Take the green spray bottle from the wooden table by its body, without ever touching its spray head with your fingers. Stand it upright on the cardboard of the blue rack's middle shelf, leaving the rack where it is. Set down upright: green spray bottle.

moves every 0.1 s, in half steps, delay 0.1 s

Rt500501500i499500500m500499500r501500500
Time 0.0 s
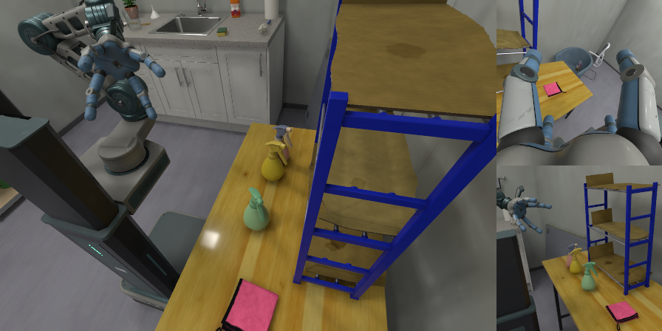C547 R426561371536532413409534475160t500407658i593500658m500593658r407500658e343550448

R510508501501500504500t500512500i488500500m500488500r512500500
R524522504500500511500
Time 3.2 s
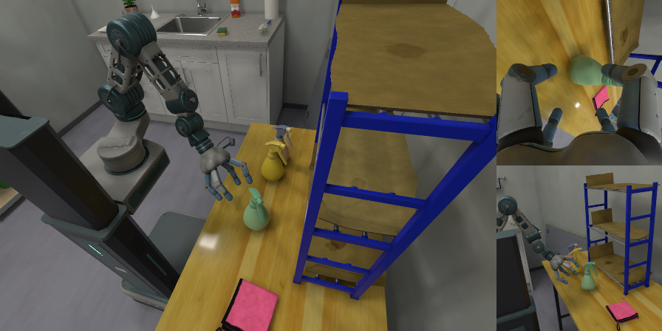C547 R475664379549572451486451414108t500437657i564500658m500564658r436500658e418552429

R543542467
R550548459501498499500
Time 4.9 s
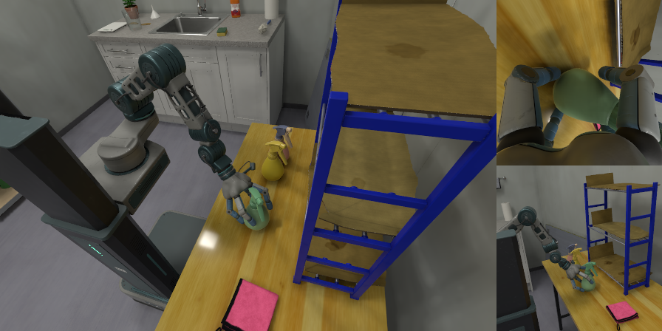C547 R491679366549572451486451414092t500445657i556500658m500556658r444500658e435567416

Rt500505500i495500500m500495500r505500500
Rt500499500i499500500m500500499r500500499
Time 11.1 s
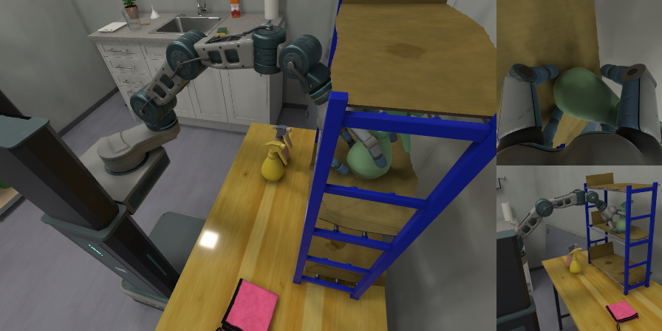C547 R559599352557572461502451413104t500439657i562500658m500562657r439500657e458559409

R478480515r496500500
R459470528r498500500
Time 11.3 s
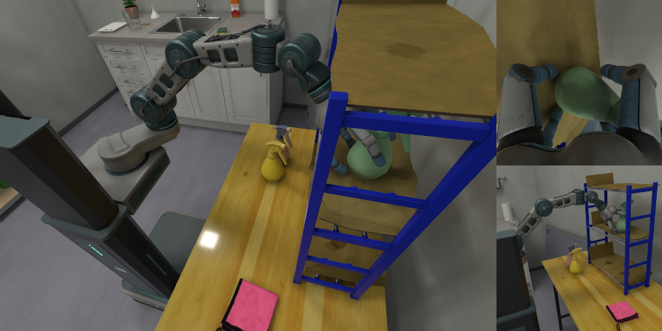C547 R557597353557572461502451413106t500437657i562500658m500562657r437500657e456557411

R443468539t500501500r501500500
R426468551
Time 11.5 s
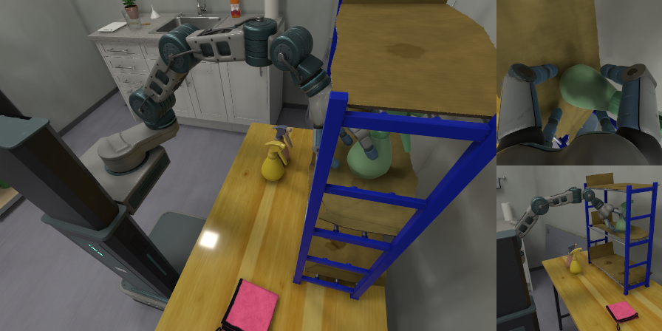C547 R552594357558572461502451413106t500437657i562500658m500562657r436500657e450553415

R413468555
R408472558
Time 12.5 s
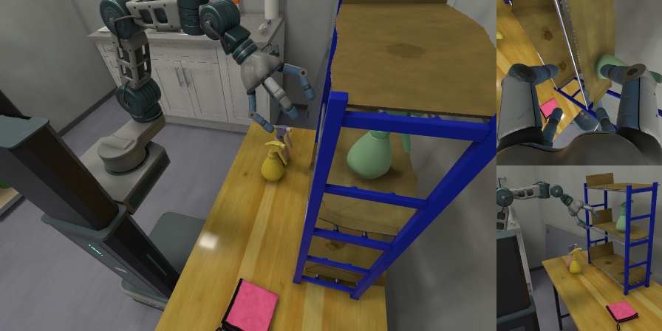C547 R518586380558572461502451413105t500438657i562500658m500562657r438500657e415539435

hold
hold
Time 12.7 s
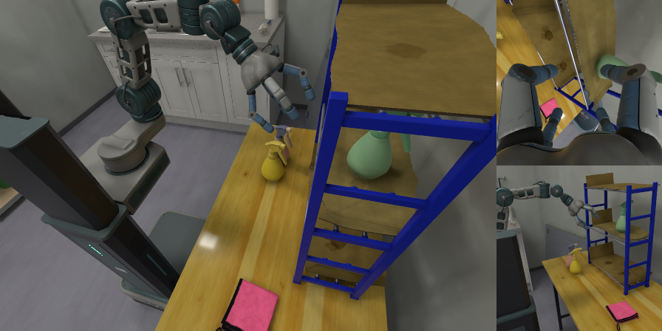C547 R518586380557572461502451413105t500438657i562500658m500562657r438500657e415540435

hold
hold
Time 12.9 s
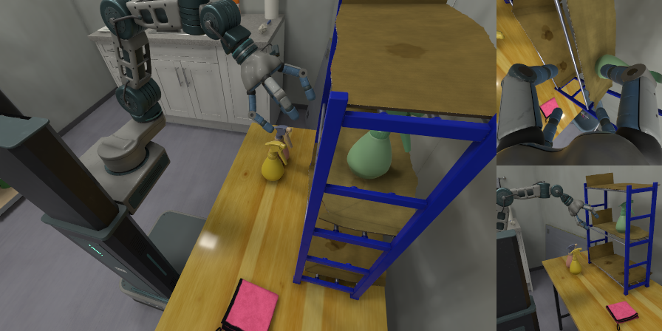C547 R518586380557572461502451413105t500438657i562500658m500562657r438500657e415540435

hold
hold
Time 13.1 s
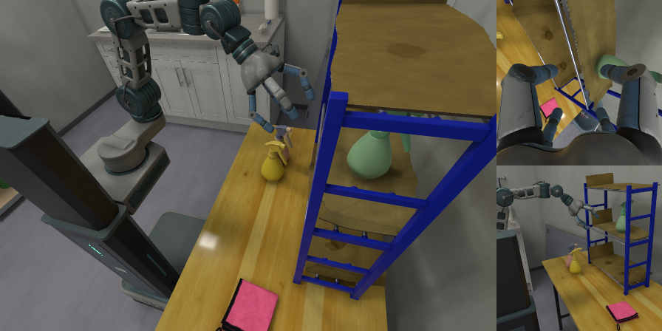C547 R518586380557572461502451413105t500438657i562500658m500562657r438500657e415540435

hold
hold
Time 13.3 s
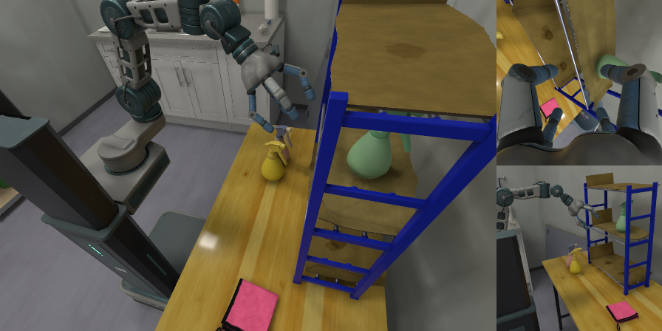C547 R518586380557572461502451413105t500438657i562500658m500562657r438500657e415540435

hold
hold
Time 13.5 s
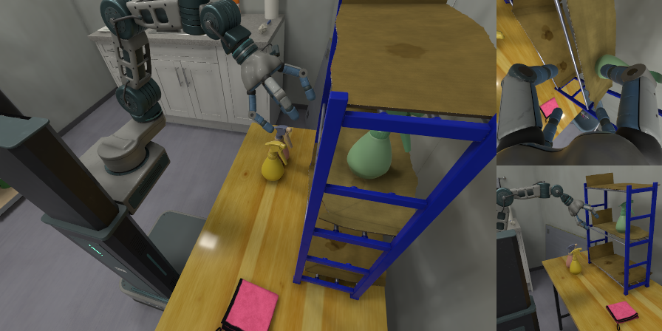C547 R518586380557572461502451413105t500438657i562500658m500562657r438500657e415540435

done
